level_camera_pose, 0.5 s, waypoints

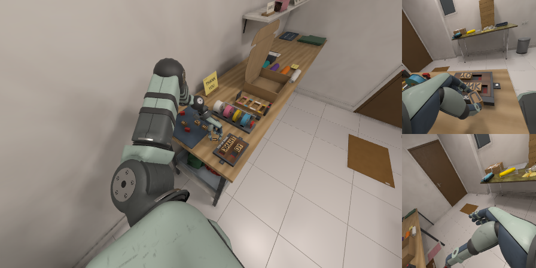R 456 236 16, 9 33 94, 95 24 -18, 81, tips 13 -10 103, 18 89 104, 3 90 105, -11 90 102. L 71 553 407, -3 83 -56, -100 0 6, 14, tips 13 -21 104, 12 -58 105, 5 -38 53, -8 -35 48. Base. Head 49 51. Camera 621, 0 78 62, 100 0 0
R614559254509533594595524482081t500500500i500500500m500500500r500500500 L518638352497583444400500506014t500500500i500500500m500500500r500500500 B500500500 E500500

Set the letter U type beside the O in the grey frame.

L541639340469583454417501556000t501484495i503517495r500501501
